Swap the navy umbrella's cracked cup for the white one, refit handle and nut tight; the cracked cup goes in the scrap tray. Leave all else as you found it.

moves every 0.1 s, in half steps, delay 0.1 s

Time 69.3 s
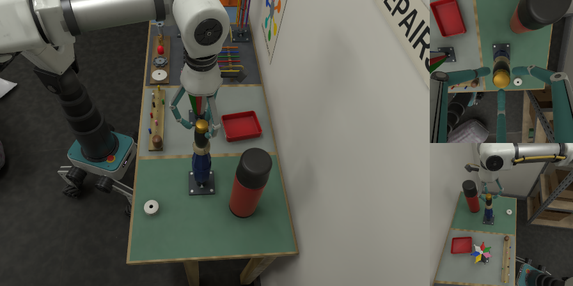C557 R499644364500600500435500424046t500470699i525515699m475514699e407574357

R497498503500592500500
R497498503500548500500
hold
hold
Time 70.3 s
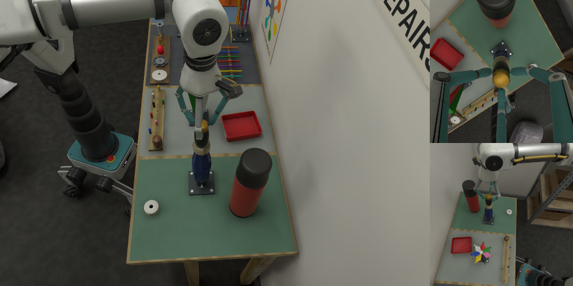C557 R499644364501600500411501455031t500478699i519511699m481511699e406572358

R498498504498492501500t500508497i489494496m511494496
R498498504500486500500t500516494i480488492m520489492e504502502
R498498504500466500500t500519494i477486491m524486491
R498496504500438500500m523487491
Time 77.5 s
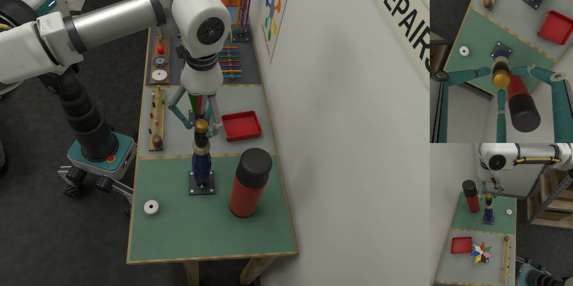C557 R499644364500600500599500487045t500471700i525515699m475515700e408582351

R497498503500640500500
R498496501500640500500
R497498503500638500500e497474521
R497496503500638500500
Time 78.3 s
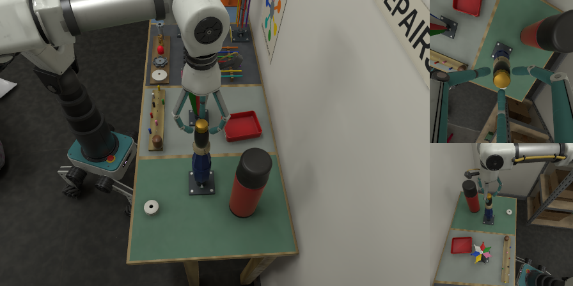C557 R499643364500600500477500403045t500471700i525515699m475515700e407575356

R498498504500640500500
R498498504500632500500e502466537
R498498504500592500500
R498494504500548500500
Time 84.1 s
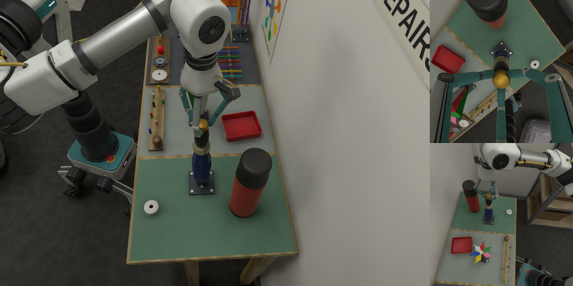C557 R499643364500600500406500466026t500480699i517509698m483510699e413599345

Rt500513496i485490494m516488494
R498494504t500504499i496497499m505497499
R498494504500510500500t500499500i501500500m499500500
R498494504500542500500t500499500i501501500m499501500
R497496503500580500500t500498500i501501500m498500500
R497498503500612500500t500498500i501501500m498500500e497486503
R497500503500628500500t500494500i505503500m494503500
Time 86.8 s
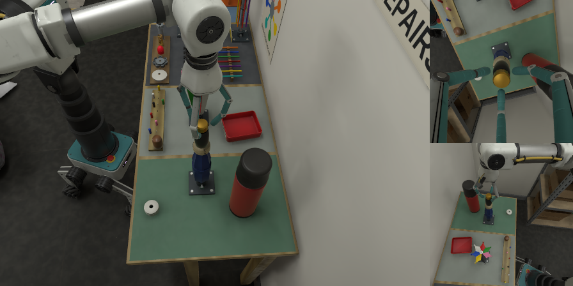C557 R499643363500600500557500418046t500470700i525515699m475514700e408579353

R498496504499638498500
R497496503499638498500
R497496503500640500500e502492509
R500498503500640500500
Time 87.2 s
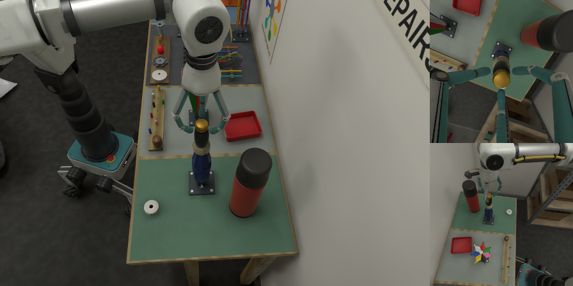C557 R499643364500600500478500403046t500470700i525515699m475514700e407575356

R500498503500640500500e500484518
R500498503500628500500
R497496503499588498500
R498496504499546498500
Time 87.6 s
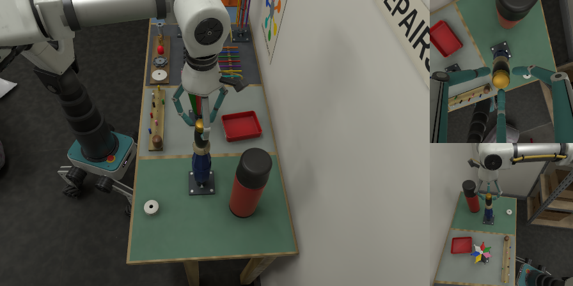C557 R499643364500600500415500448046t500470700i525515699m475514700e407571359

hold
hold
hold
R497496503500498500500t500502500m501500500
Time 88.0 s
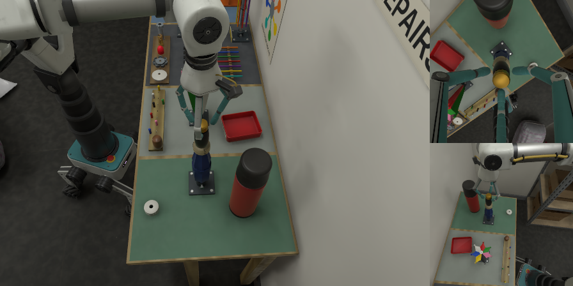C557 R499643364500600500409500459046t500470700i525515699m475514700e406571360

R497496503500496500500t500507500i496498501m506497500
R497496503500494500500t500512500i491495501m510494500
R497498503500492500500t500506500i490494500m509495500
R498498504500492500500i495497500m505497500
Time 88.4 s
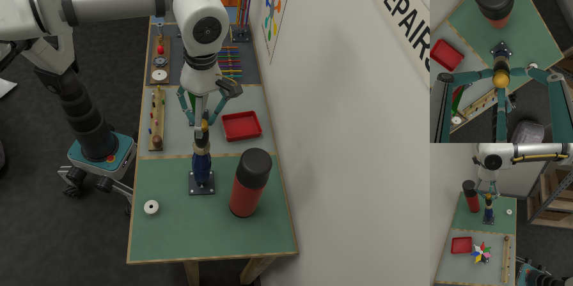C557 R499643364500600500410500456029t500479700i518511700m482510700e406571359

R497498503500490500500t500506498i496498498m505497498
R500498503500486500500t500514496i488493495m513492495
R500498503500464500500t500518494i482490493m519490492
R497496503500436500500t500516495i484489494e505516488
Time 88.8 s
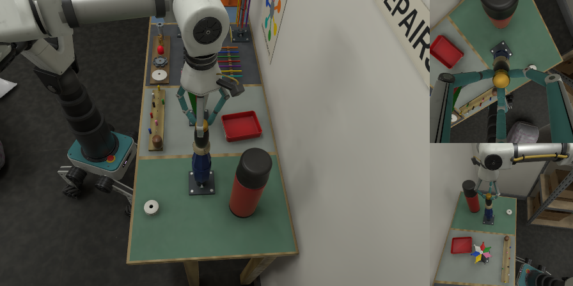C557 R499643364500600500415500447026t500481699i517511699m483509700e406572359

R497496503500404500500i484488494
R497496503499380498500m518490493
R497496503500366500500e507532476
R497496503500362500500
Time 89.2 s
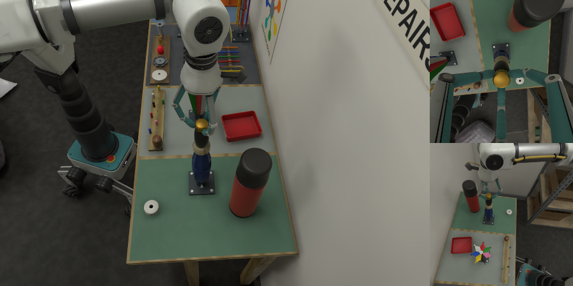C557 R499643364500600500464500407026t500481699i517511699m484509699e407576355

R497496503500360500500t500516495i483487493m519490493
R498496501500360500500t500515495i484488493m518490493e509532480
R498496501500360500500
R498494504500360500500t500516495i482487493m519489493e510526487
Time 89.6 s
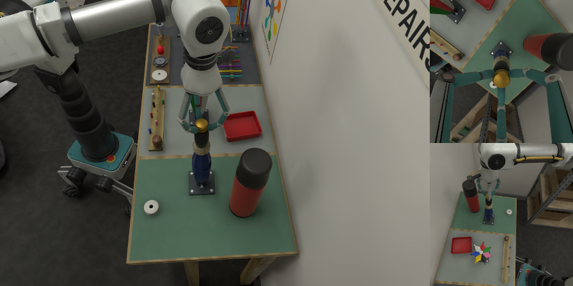C557 R499643364500600500545500411026t500480699i517510699m484510699e408581351

R498494504500360500500t500518494i480486492m521488491
R498494504500360500500t500516495i483487493m519489493
R498494504500362500500t500518494i480486492m521488491e508530488
R498494504500362500500t500516495i483487493m519489493
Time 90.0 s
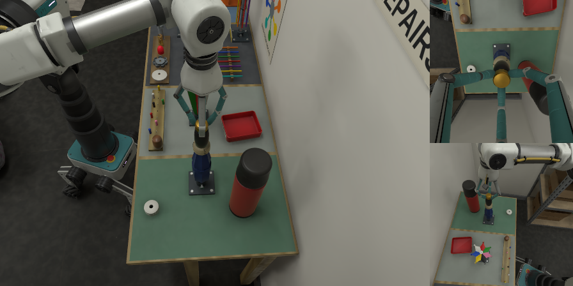C557 R499643363500600500596500474026t500481699i517510699m484510699e409586349

R498494504500360500500t500515496i484488494m518490494e506522492
R498494504500360500500t500516495i482486492m520488492
R498494504500360500500t500519494i479484491m523487491e509520495
R497494503500360500500t500517495i482486493m520488492
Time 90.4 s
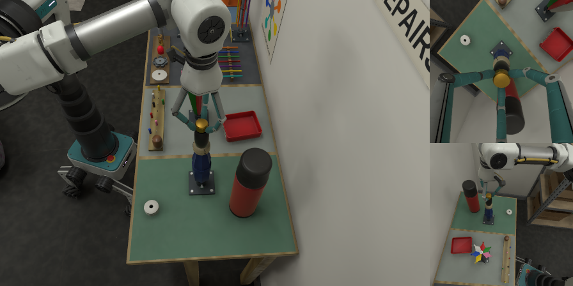C557 R499643363500600500584500554026t500481699i517510699m484510699e410590347

R497494503500360500500t500519494i479484491m523487490
R495494504499360498500t500521493i477483490m525486489e509522492
R497494505499360498500
R497496505500360500500m524485489e507518496
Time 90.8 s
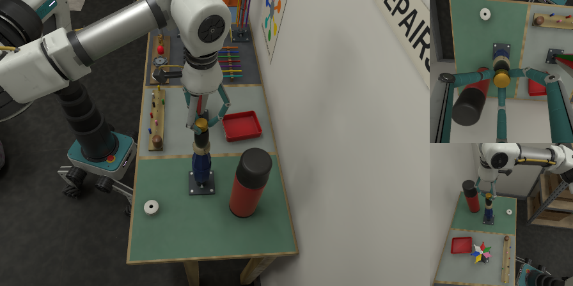C557 R499642364500600500517500599026t500481699i518510699m485510699e411593346

R497496503498360501500i476483490
R497498503498360501500
R497498503500360500500e504508499
R497496503500360500500e498496501
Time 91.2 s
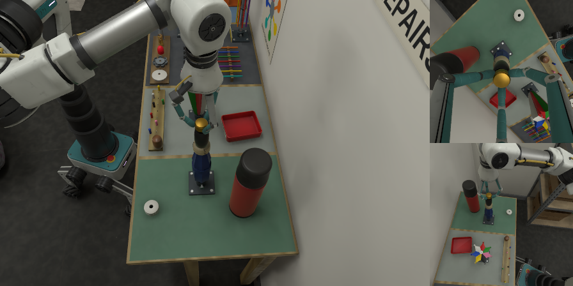C557 R499642364500600500438500578026t500481699i517510699m485510699e412596345

R497496503500362500500
R497496503499362498500e503510497
R498496501500360500500
R498496501500368500500e506516498
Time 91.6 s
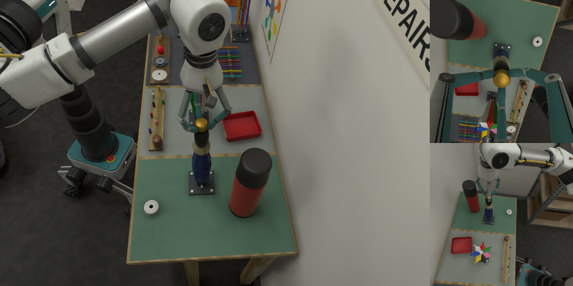C557 R499642364500600500400500507026t500481699i518510699m485510699e412597345

R497496503500406500500
hold
Rm523485490
R498498501500496500500t500515496i483488494m515489494
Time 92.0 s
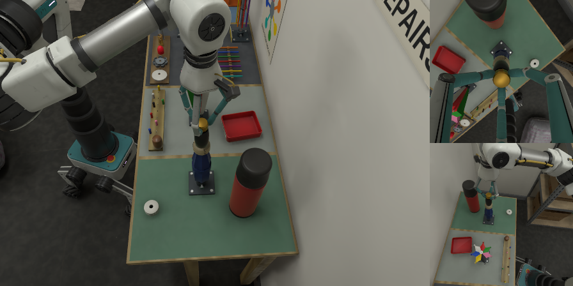C557 R499642364500600500406500466026t500481699i518510699m485510699e413598345

hold
hold
Ri483488493
R498490504500502500500
R498480504500504500500
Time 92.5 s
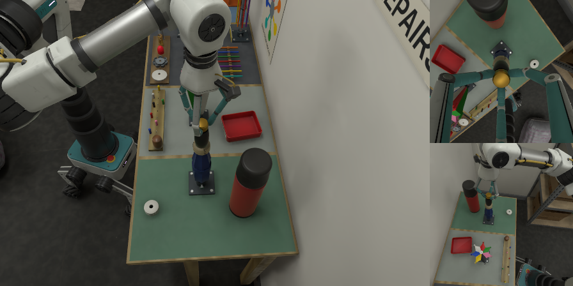C557 R499642364500600500406500466026t500480700i517510699m484509699e413598345

R496466498497510497500
R494456489496518495500
R487456469495534491500
R480464441493554485500i483485493m515493495e457488473
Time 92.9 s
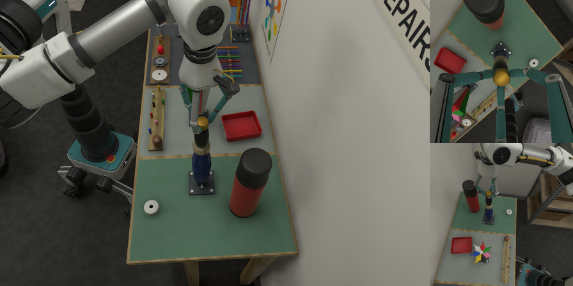C557 R498637362502600499404501473025t500480700i518511699m485507698e412595345

R473478416495570481500e439496457
R468494402495582478500t500518494i481483491m516493494e430506449
R467516400498588476500t500520493i478481490m518491493
R471546408501592476500t500522493i475480489m520489492
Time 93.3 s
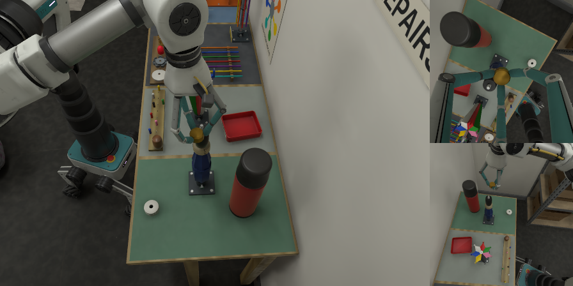C557 R495634347511599493402512514025t500480699i518511700m486508698e400596337

R475574419504592476500t500521493i476480489
R479596434508594478500
R482610447512596480500i476479489e444560458
R484618459516598482500e454556466
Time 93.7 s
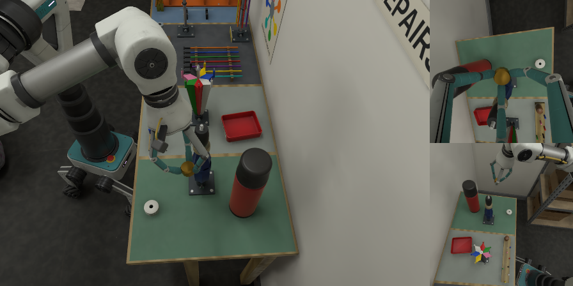C557 R491647332520597487427523564025t500481699i519511700m487508698e389605328

R489624468520598483500e462554472
R491626474523600487500e475552479
R493626479524598491500e489548486
R495626481523598497500e504548492
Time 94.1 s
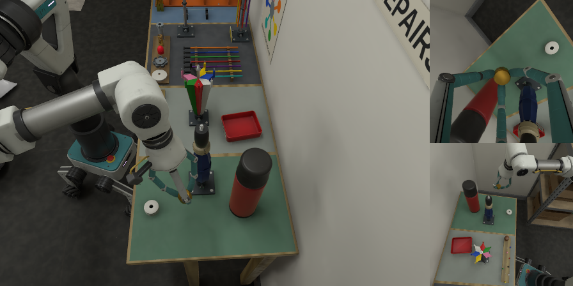C557 R490669326521597487478518596025t500481699i519511700m487508698e384614324

R497624484523596499500e513542497
R500620487524594504500
R500618490524592507500t501521493i476479488m519490492
R501614492522592511500
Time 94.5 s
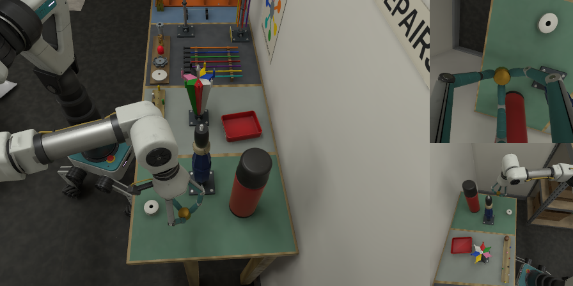C557 R489692323514599491534504594025t500481699i519511700m487508698e388621324

R499610493519588513500t501518494i479481490m514493495
R501604494514582514500t501520494i476480489m516491494e552538519
R500590497510566512500t501521493i474480488m517489493e544534518
R500574500506542508500t501521493e533528515
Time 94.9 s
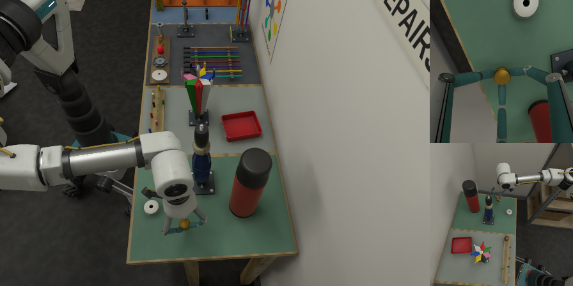C557 R489711322503600498576499565025t500481699i520510700m488509698e396627327

R498554501t501521493m516489494
R497538503
R497522503
hold
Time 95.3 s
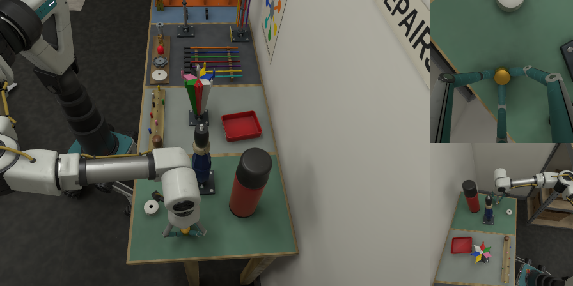C557 R489721321500600500584500554025t500481699i520510700m488508698e398630328

R500500503t501521493m515490494
Rt501521493
Rt501521493
R498496504500502500500t501521493i474481488
R497496503t501521493m514490494
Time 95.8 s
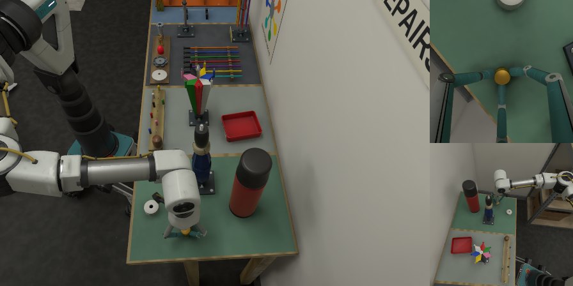C557 R489722321500600500584500554025t500481699i520510700m488508698e398631328

Rt501520493i473481488
Rt501515495i480485492m511493496
Rt500505499i493495498m504498499
R500496503500502500500t500499500i501500500m500501500
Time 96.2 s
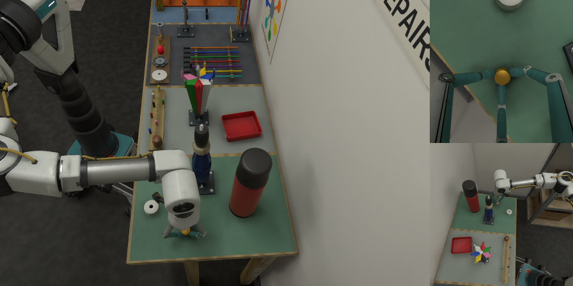C557 R489722321500600500584500554026t500480699i520511700m487509699e398631328

Rt500499500i501500500m499501500
R500496503500504500500t500498500i501500500m499501500
R498486504t500498500i502500500m498501500
R497472503t500495500i505502500m494503500
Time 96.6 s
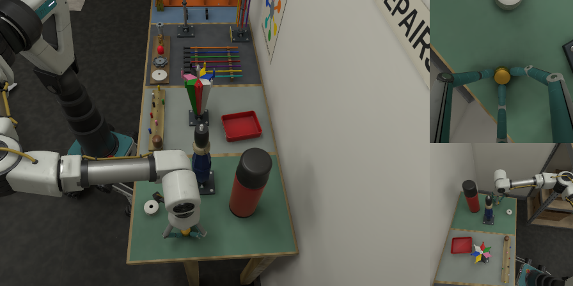C557 R489722321500600500585500552031t500477700i522512700m485510699e398631328

R497450503501512494500t500490499i508506499m488506500
R494430502501526489500t500487500i510507500m485508501
R493410504502544480500i506505499e448468478
R491400505504560476500i502502500m494503500
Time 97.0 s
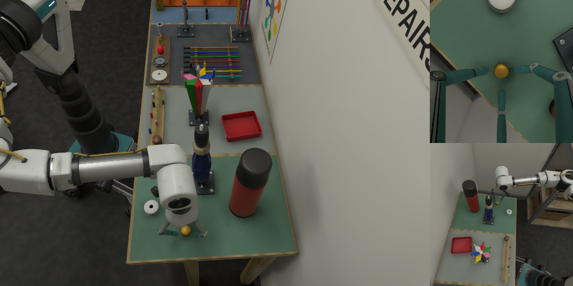C557 R489712321506600500591495540059t500464699i532518700m470518700e392627326

R491390505506570472500
R489390506510574471500
R492386509514576470500m499500500
R492384509518578472500
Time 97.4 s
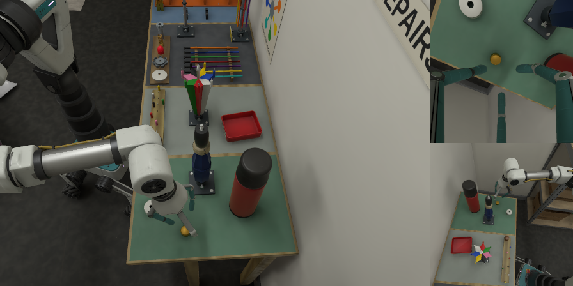C557 R488693322523597499597477498061t500463700i532519700m468519699e380623321

R495380512522578474500
R494380515527580476500e454478494
R497376518529580476500e461474496
R498372523533582478500
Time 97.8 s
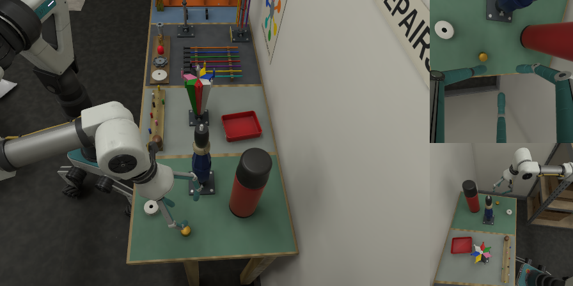C557 R489672324537593498580467451061t500463700i532519700m468519699e371619320

R500370528536582481500
R504372536539584484500
R507374546540584488500
R510382559542582491500e523458512
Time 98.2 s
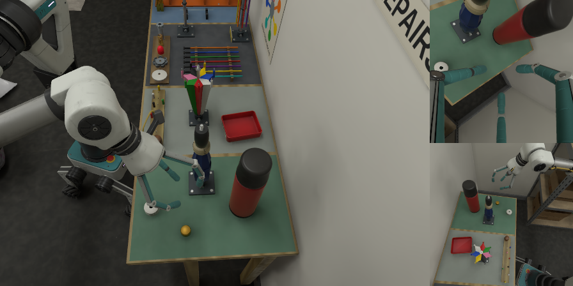C557 R490650329546589498542476413061t500463700i532519700m468519699e370614321

R516402580542580494500e534456516
R520428597542578497500e542456520
R524462615541580500500e549462522
R528486622543580501500
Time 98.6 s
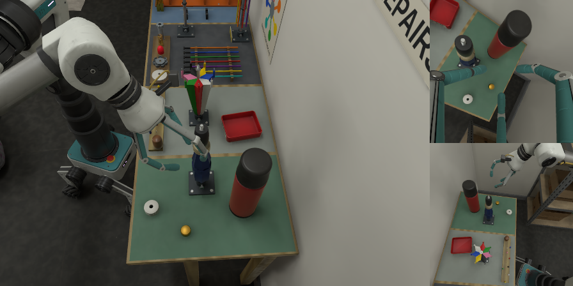C557 R493637344547588498496499400061t500463700i532519700m468519699e377606324

R527506618538576502500
R523520603535566502500
R516540570525548502500
R507556541517532502500
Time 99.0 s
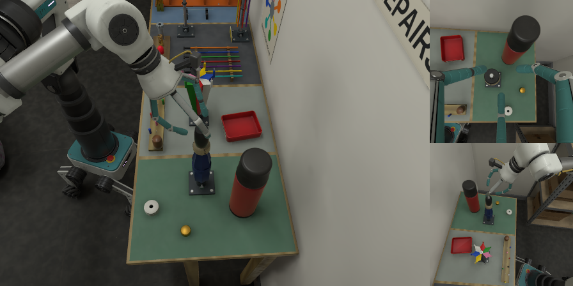C557 R498640362544590498457519412061t500463700i532519700m468519699e386603328

R501568517e498526491
R498570507e491526489
R498558504
R497542503
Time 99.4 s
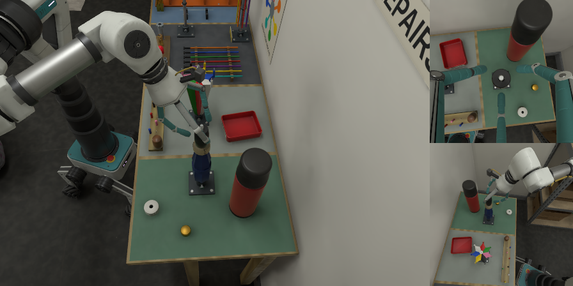C557 R498652364543590498451522416061t500463700i532519700m468519699e386607327

R498522501
hold
hold
hold
